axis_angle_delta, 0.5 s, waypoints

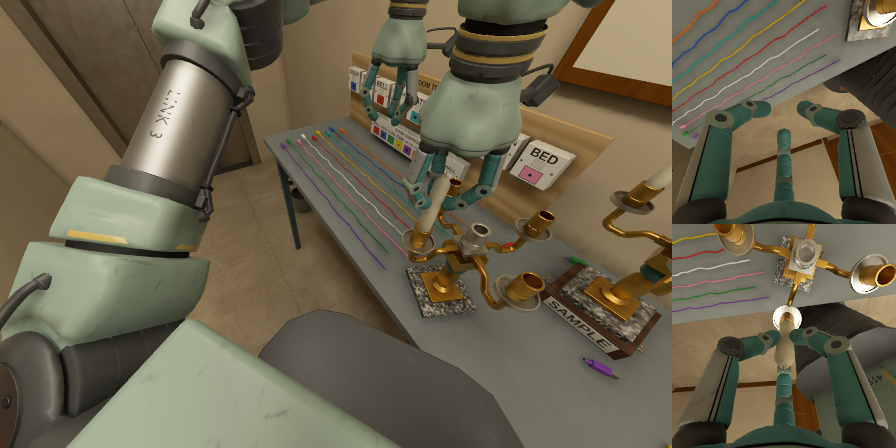R 370 16 299, 9 -3 -99, -95 -30 -8, 14, tips 0 -13 146, 14 8 146, -14 8 146. L 584 152 311, -2 3 -100, -56 -83 -1, 36, tips 0 26 147, 22 -13 146, -22 -13 147. Base. Camera 98 36 499, 61 30 -73, 44 -90 0

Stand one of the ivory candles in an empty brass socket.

right position: 0.0 0.0 -0.2; rotation: -0.47 0.68 -0.56 0.1; gripper: 2.6; thumb: 0.0 -0.9 0.0; index: 0.7 0.4 0.0; middle: -0.7 0.4 0.0
left position: 0.0 0.0 0.0; gripper: 3.6; thumb: 0.0 -0.1 0.0; index: -0.1 0.1 0.0; middle: 0.1 0.0 0.0
base: 0.0 0.0 0.0
